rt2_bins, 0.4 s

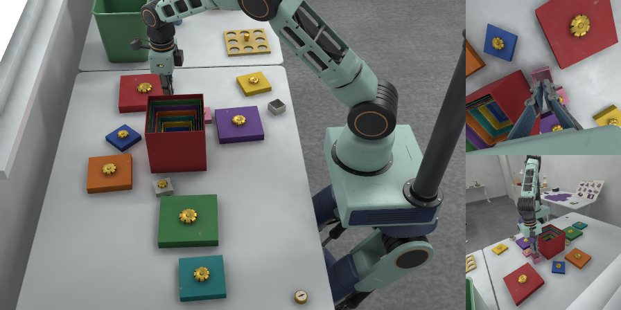R 520 -294 890, 0 0 -100, -15 -99 0, 5. Base. Camera 390 899 1857, -3 -70 -71, -100 5 0

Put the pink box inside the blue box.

0 128 127 103 128 128 134 242 128 128 128
